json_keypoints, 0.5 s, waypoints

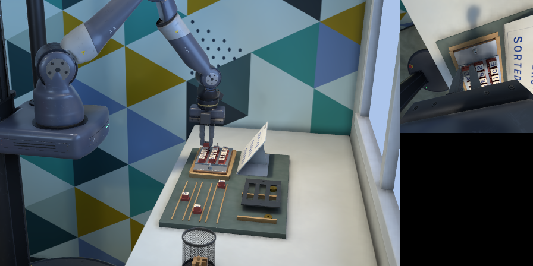R 473 210 73, 0 0 -100, 100 0 0, 16. Base. Camera 736 -1555 785, -15 92 -36, 99 17 2
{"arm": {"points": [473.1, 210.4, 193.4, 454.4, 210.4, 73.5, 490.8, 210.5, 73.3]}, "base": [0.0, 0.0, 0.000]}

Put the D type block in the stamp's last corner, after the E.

{"arm": {"points": [474.8, 210.3, 188.3, 457.9, 209.3, 68.5, 489.3, 209.4, 68.2]}, "base": [0.0, -0.2, 0.000]}
